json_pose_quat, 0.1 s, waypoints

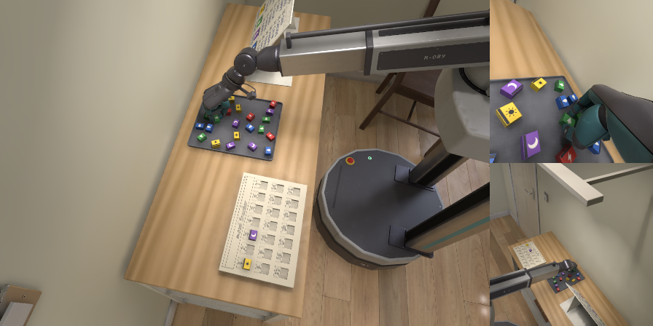R 779 191 28, 0 0 -100, 79 61 0, 0, tips 15 37 121, 16 67 122, 6 33 78, -8 29 70, -16 30 61. Base. Camera 496 779 855, 14 -47 -87, -95 -31 1
{"arm": {"position": [0.779, 0.191, 0.028], "rotation": [0.002, 0.440, 0.898, -0.001], "gripper": 0.000, "thumb": [0.015, 0.037, 0.121], "index": [0.016, 0.067, 0.122], "middle": [0.006, 0.033, 0.078], "ring": [-0.008, 0.029, 0.070], "little": [-0.016, 0.030, 0.061]}, "base": [0.000, 0.000, 0.000]}

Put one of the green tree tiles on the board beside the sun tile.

{"arm": {"position": [0.777, 0.193, 0.040], "rotation": [0.002, 0.436, 0.900, 0.000], "thumb": [0.017, 0.049, 0.116], "index": [0.017, 0.055, 0.120], "middle": [0.006, 0.032, 0.074], "ring": [-0.008, 0.028, 0.066], "little": [-0.016, 0.030, 0.060]}, "base": [-0.001, 0.000, 0.000]}
